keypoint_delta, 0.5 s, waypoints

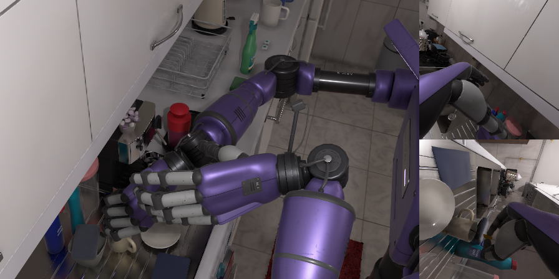R -211 1177 908, -85 52 10, -12 -1 -99, 3, tips 30 61 195, 31 100 198, 11 78 112, -18 75 100, -38 72 91. L -16 821 792, -68 43 60, 69 9 72, 168, tips 26 19 216, 37 -182 218, 7 -183 219, -22 -184 213, -49 -181 180. Camera 1308, 5 68 73, 100 -8 0

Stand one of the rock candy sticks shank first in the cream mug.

R509524500499502495500502504t500506498i501494497m500500497r500500498l501501499 L500500501500501499500500499
